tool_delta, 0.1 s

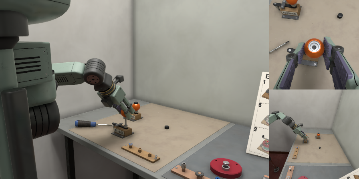R -40 304 918, 38 75 54, 81 0 -58, 39. Camera 409, 0 22 97, 100 0 0

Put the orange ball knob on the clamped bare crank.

R498500503500500500491
